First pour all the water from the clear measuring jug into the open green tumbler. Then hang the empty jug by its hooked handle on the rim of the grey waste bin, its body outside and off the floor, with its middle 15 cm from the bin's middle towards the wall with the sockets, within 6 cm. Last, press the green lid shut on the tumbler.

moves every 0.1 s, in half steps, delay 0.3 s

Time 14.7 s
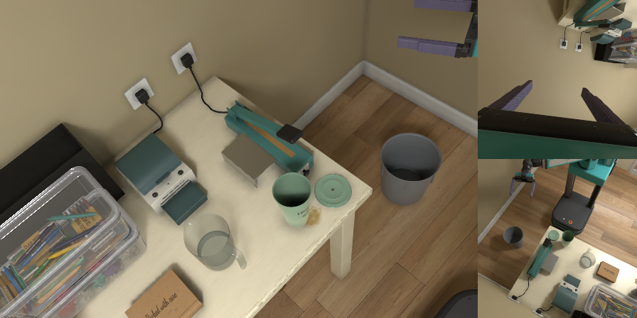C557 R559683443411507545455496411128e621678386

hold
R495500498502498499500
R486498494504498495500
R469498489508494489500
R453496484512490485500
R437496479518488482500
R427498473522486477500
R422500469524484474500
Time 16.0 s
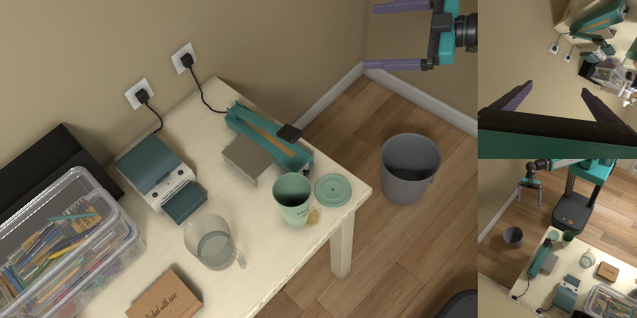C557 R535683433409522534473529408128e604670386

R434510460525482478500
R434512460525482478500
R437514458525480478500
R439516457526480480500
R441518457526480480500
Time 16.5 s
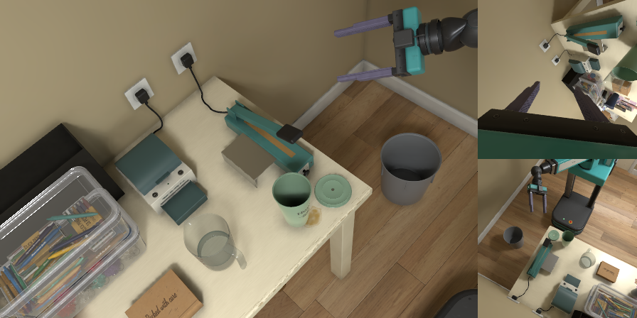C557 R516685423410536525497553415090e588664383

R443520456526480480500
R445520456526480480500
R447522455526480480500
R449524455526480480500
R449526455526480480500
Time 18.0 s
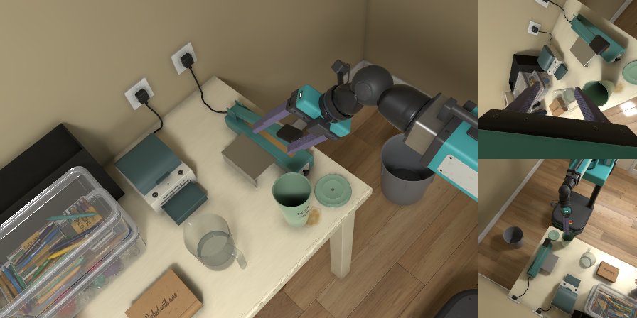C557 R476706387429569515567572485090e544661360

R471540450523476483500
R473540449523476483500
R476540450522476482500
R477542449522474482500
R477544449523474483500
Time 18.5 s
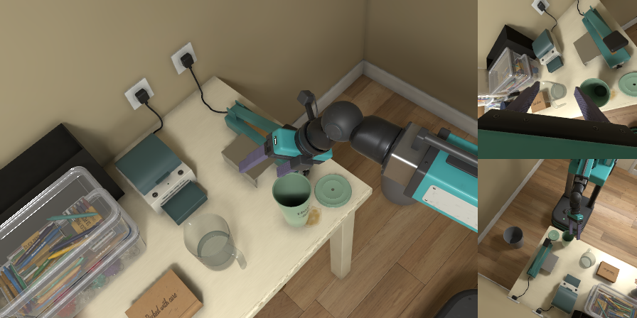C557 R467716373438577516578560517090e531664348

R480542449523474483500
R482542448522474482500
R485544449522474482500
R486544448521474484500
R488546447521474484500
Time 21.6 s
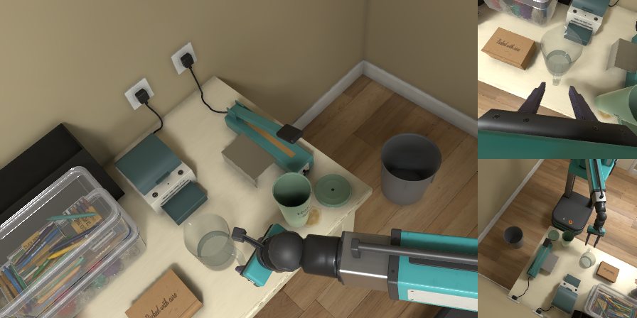C557 R451758338459587528556500583059e505693312

R484536508
R488530507
R490526507
R494518505
R495512503
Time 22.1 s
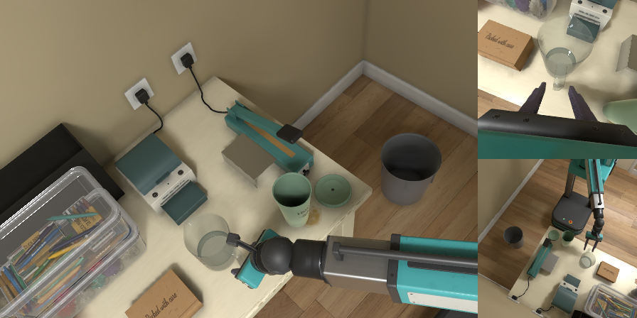C557 R446770341459587528556500583059e499704314

hold
hold
R500498500500500500460
R500500500500500500460
R500500500500500500460
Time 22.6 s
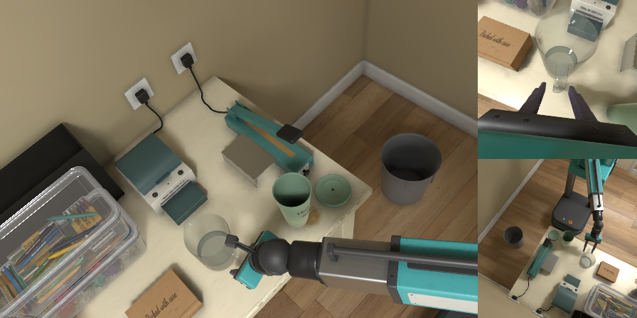C557 R445774342459587528556500583059e497707315

hold
hold
R500500500500500500464
hold
hold
hold
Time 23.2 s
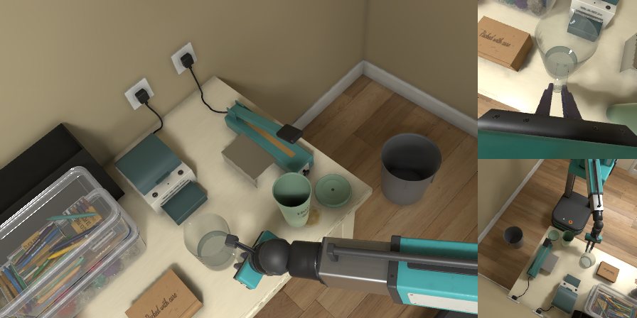C557 R445774342459587528556500583022e497707315

hold
R500492500
R502484499
R504474498501504502500
R504466495502508504500
R508456489502512504500
R510452485499514503500
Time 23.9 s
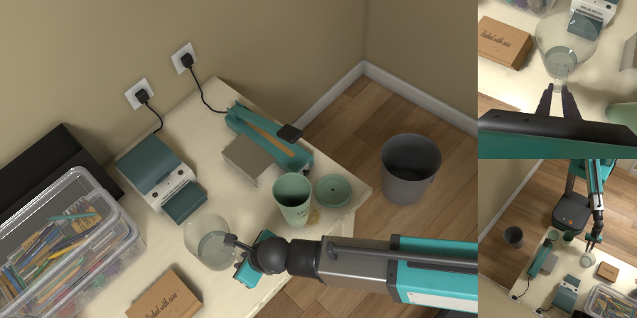C557 R445772342460587527556500583022e497706316

R515450481498518501500
R515450476497522499500
R515452472495526496500
R517454473493526495500
R520456474492526493500
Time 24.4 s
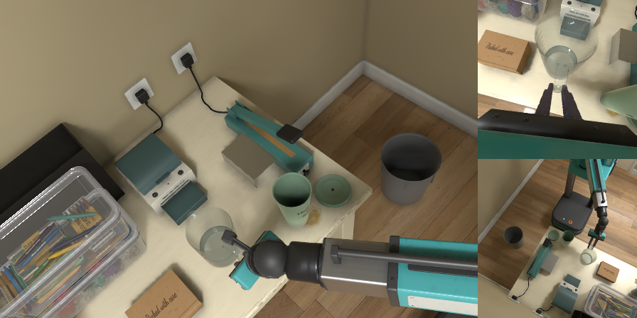C557 R448761338465588531567501574022e497697311

R520456474490524494500
R521458475487524493500
R522462477487524493500
R522462482488526495500
R520464483488526495500
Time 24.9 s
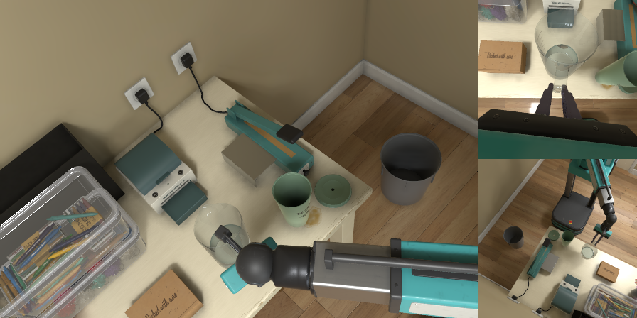C557 R453750330480594529583501555022e492684305

R519466485488526495500
R519468488486524496500
R517468489486524496500
R516470492486526496500
R515472494485526497500
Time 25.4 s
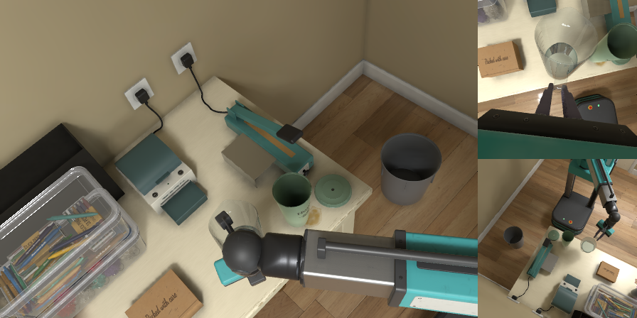C557 R459741325493598519594501533022e488674307

R514474497486524499500
R513474502486524499500
R508474503487526500500
R507476505487526500500
R506478508487526500500
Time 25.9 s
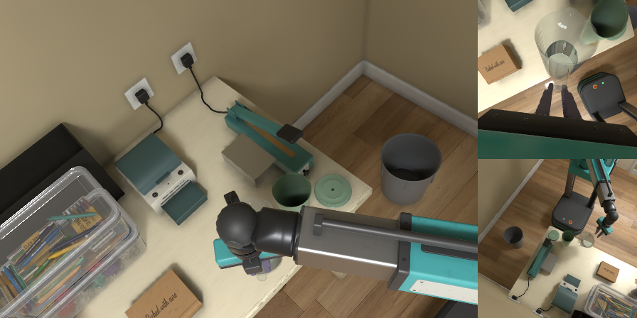C557 R463734324499600504599501510022e488667314

R503478510485526501500
R499478512485526501500
R497480515486524503500
R494480519487524505500
R492480520487526505500
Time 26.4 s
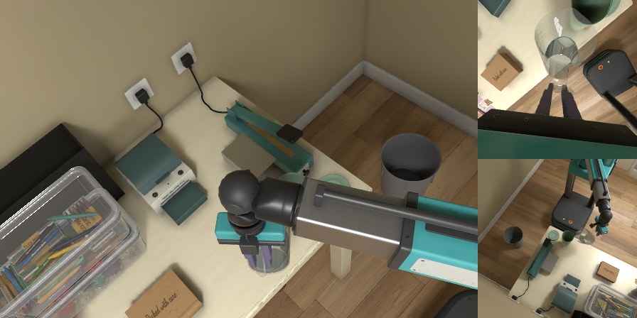C557 R464729325498599488599500485022e489662324

R489480522488526504500
R486482521488524504500
R487484518490520503500
R489486517493518504500
R490488515493514504500
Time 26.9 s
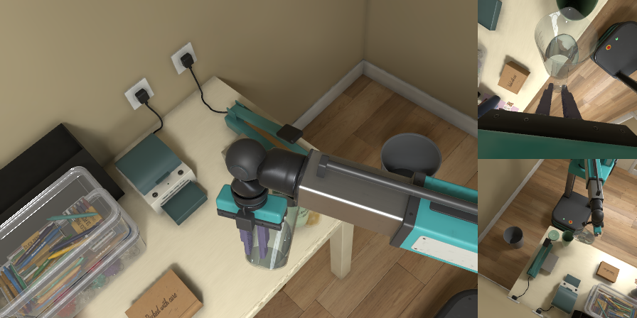C557 R462724330489596475593500463022e492660336

R492490511495510503500
R495492507498506501500
hold
hold
R501498502500500500500
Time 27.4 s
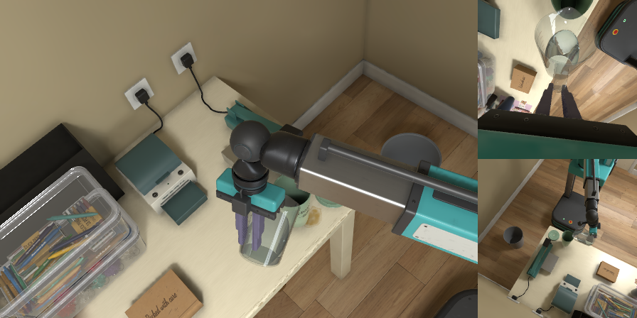C557 R459722334482593469587500450022e493659344

R501498502
hold
hold
hold
hold
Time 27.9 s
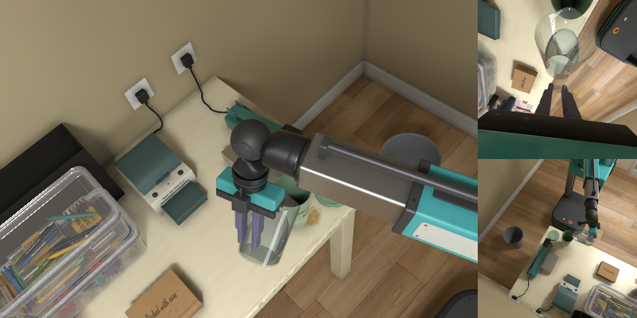C557 R459722334482593469586500450022e494659344

hold
hold
hold
hold
hold
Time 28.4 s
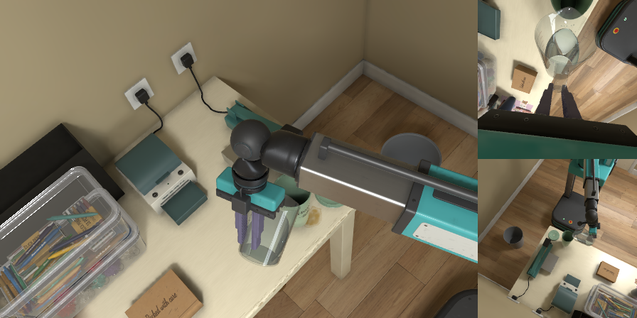C557 R459722334482593469587500450022e494659344

hold
hold
hold
hold
hold
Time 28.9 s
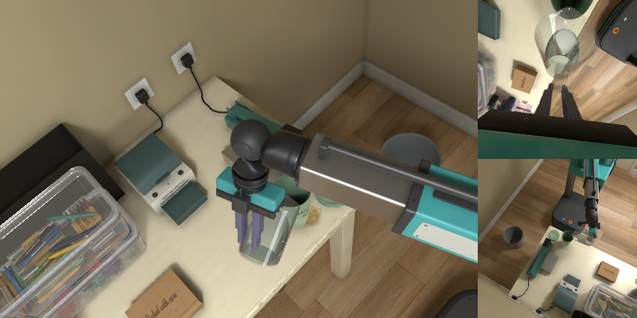C557 R459722334482593469587500450022e494659344

hold
R503494501500500500500
R504490503496500502500
R505488504493500504500
R505486506491500505500
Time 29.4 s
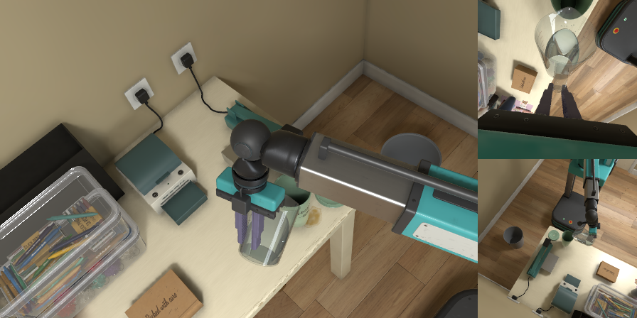C557 R459722334482593469587500450022e494659344

R506484508491500505500
R505484509493500504500
R504488507493500504500
R505490504495500503500
R505490504495500503500
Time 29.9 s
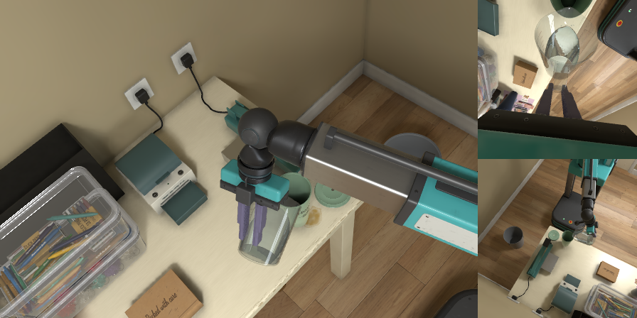C557 R460719335478590462587500450022e497659349

R503488505495500503500
R504490507496500502500
R504490507496500502500
R505490504495500503500
R505490504495500503500
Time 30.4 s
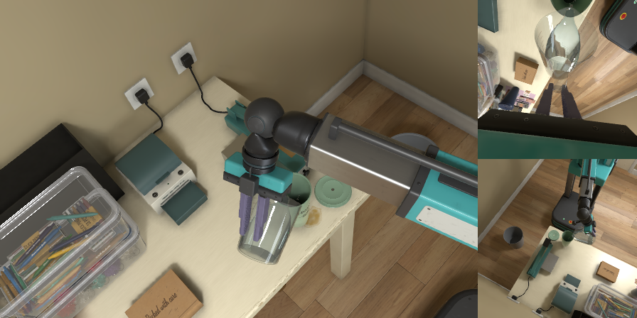C557 R461717337475586456586499450022e499659354

R504490507496500505500
R504490507496500505500
R504490507495500503500
R504490507495500503500
R504490507495500503500
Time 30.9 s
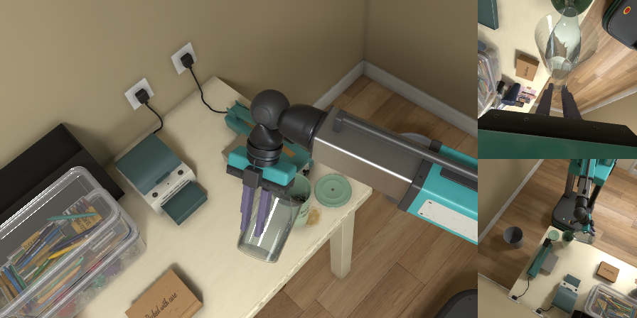C557 R462715338472583452587500450022e502659357

R505490506495500503500
R505490506495500503500
R504490507495500503500
R505488509493500504500
R505488509493500504500
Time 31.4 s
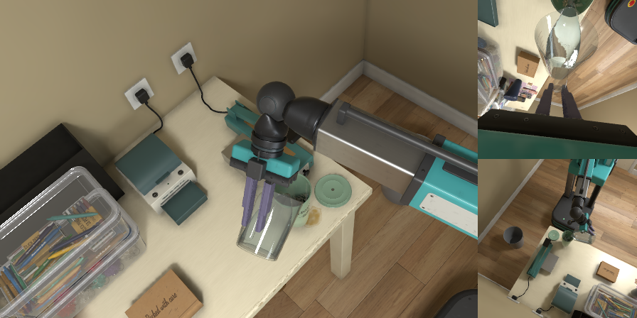C557 R463713340469579447586500450022e504660362

R505488509493500504500
R506488508495500503500
R506488508493500504500
R505488509493500504500
R506488511493500504500
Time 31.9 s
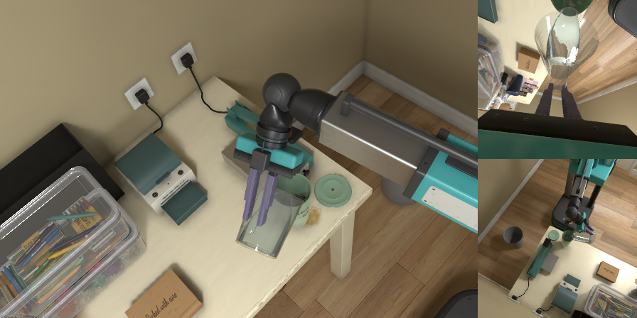C557 R464710342467574442586500450022e506661367

R507488512493500504500
R507488510492500506500
R507490510492500506500
R507490512491500505500
R507488514491500505500
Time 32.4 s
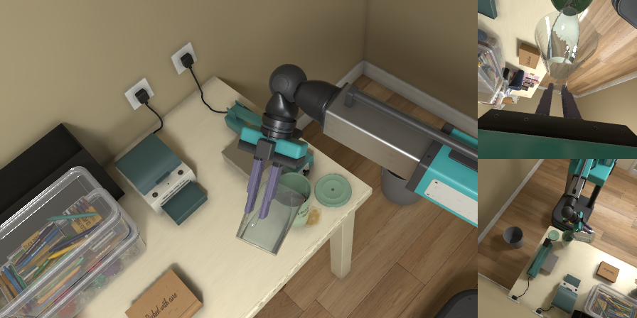C557 R465708344464569437587500450022e509662372

R508488516489500506500
R511486517489500506500
R510486519488500507500
R511484521486500507500
R515484524484500508500
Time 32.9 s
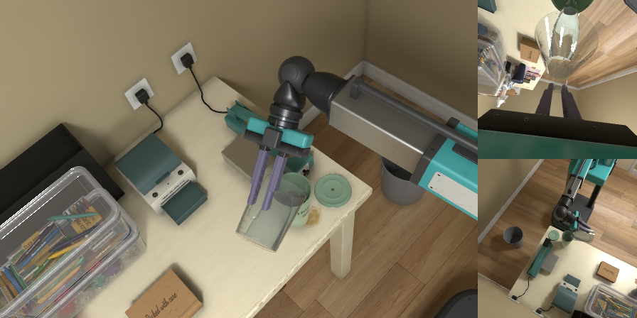C557 R467705348460561431586500450022e513664378

R517484527483500511500
R517486527483500511500
R516488526484500508500
R511490521488500507500
R507494514491500505500
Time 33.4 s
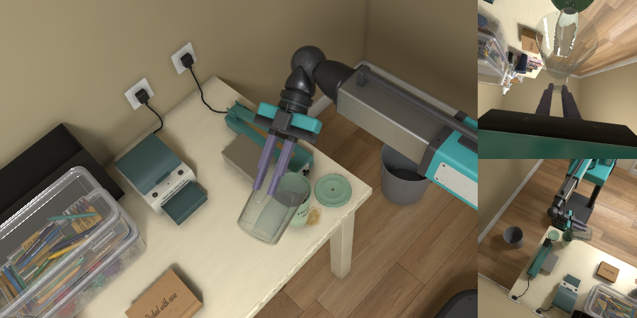C557 R471701354456547424586500450022e518669388

R504496507495500503500
hold
hold
hold
hold
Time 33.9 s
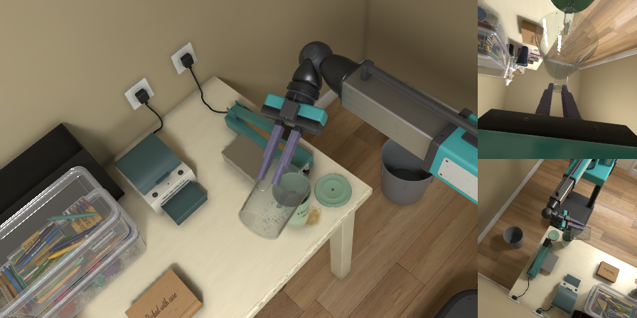C557 R473699358454538420586500450022e522673395

hold
hold
hold
hold
hold
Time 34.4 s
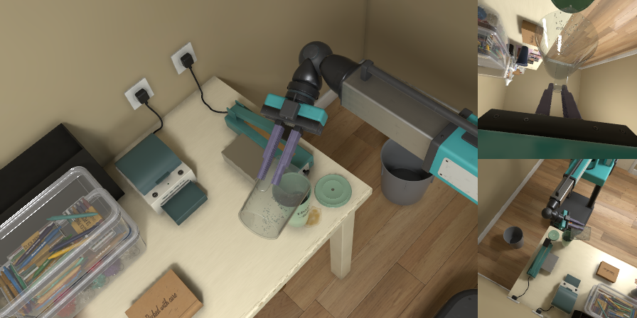C557 R473699358454538420586500450022e522673395

hold
hold
hold
hold
hold
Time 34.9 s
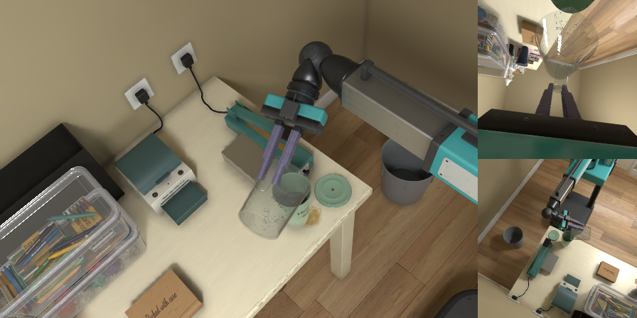C557 R473699358454538420586500450022e522673395

hold
hold
hold
hold
hold
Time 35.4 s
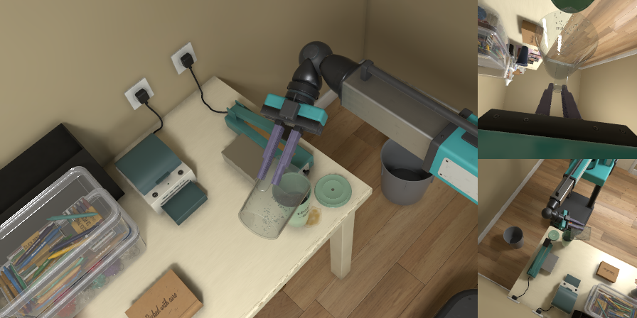C557 R473699358454538420586500450022e522673395

hold
hold
hold
hold
hold
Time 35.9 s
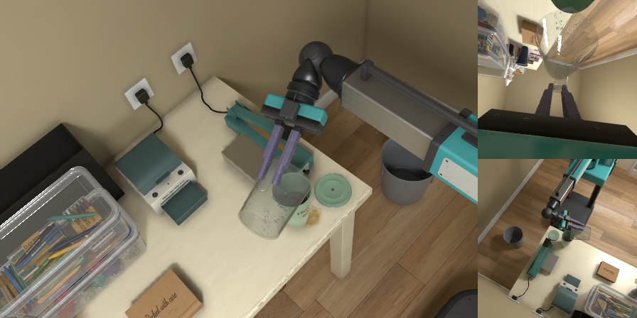C557 R473699358454538420586500450022e522673395

hold
hold
hold
hold
hold
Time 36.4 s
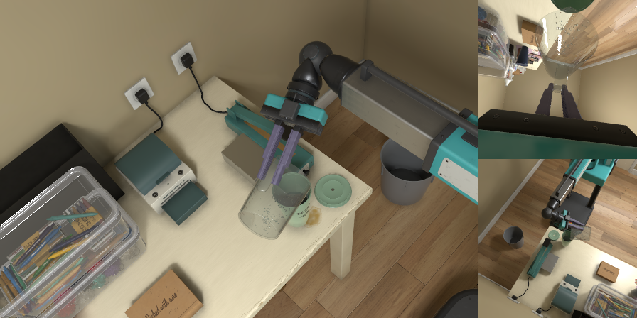C557 R473699358454538420586500450022e522673395

hold
hold
hold
hold
hold
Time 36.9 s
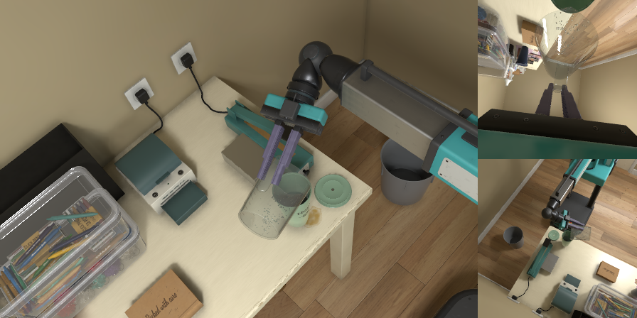C557 R473699358454538420586500450022e522673395

hold
hold
hold
hold
R497498495504500498500
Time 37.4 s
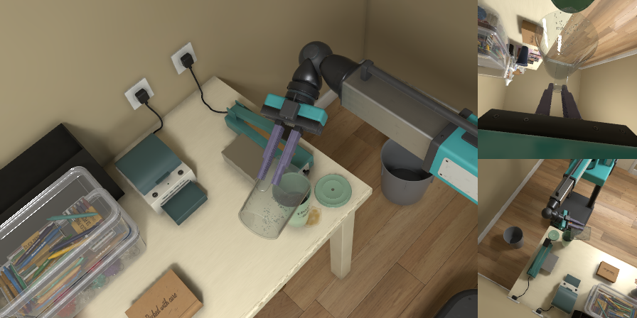C557 R473699358454538420586500450022e522673395

R494498489507500496500
R490496481514500493500
R487496475519500490500
R486494482526500493500
R490494498529500498500
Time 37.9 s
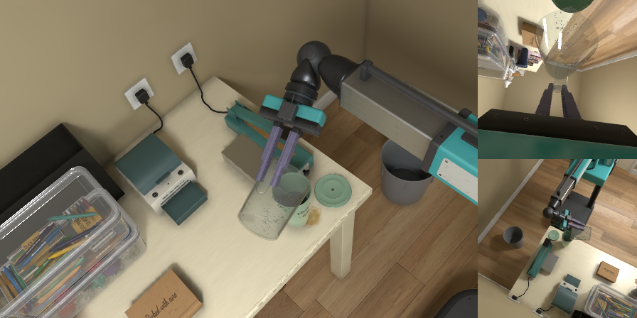C557 R472699356454542422586500450022e521671393

R500492525529500507500
R506494551530502514500
R515496571530502518500
R520498580529500521500
R522498585529500521500
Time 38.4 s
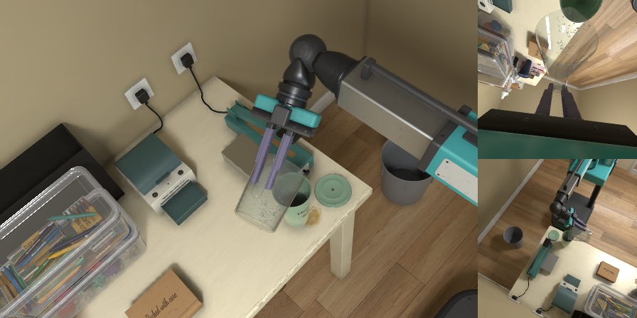C557 R470698357454561435586512451022e518659384

R523500587533498519500
R527502590534498518500
R531504592533498516500
R533506593534498514500
R535506597535498511500
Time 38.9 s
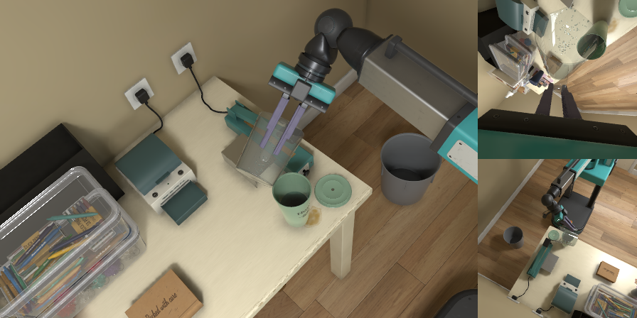C557 R476698379443568453582540459022e530654391

R539508599537496510500
R541510600536496508500
R544514601535496506500
R549516601536494504500
R550518600537494501500
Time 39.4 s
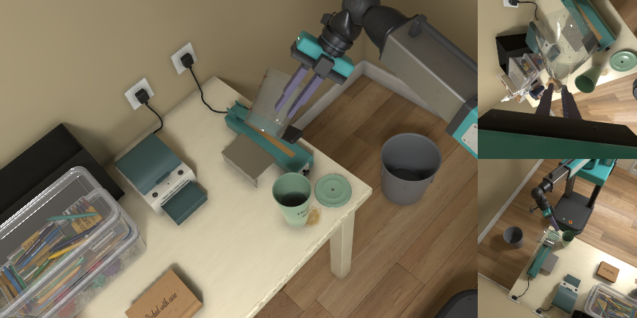C557 R486700405436572474577560478022e542653401

R552520599536496499500
R556522597533494498500
R559524595532494497500
R561526594531494495500
R562528592530494493500
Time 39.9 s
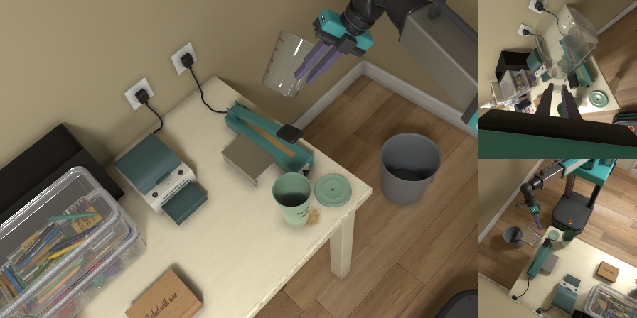C557 R499705431435576495576565502022e554654412

R563530589529492491500
R564534586529492491500
R567536584527494490500
R568540582524494490500
R571544578523492488500
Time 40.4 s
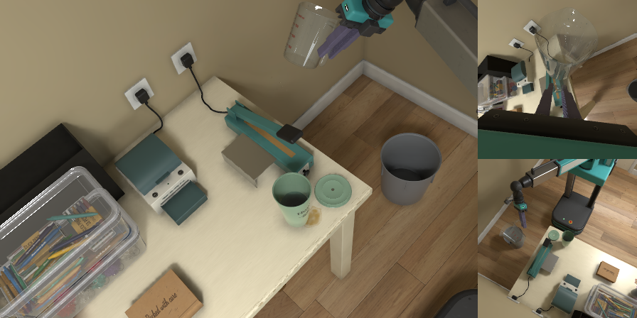C557 R516712456440579511579557525022e565659424

R570546576523492488500
R571548571522492486500
R572552568519492485500
R570556565518492486500
R572562559517492484500
